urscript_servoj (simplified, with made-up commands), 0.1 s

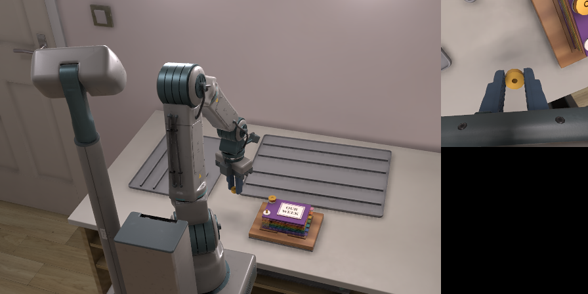R joints -29 10 -32 137 10 35 -165, 381 -5 128, 0 1 -100, -44 -90 0, 22. Torso joints 500. Base. Camera -898 -452 1285, 75 28 -59, 31 -95 -6
servoj([-0.4990, 0.1758, -0.5549, 2.3960, 0.1722, 0.6050, -2.8730])
rq_move(205)
set_torso([0.500])
set_base([0.000, 0.000, 0.0000])

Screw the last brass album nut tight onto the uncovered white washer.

servoj([-0.3818, 0.1762, -0.6018, 2.4244, 0.1683, 0.5840, -2.9571])
rq_move(213)
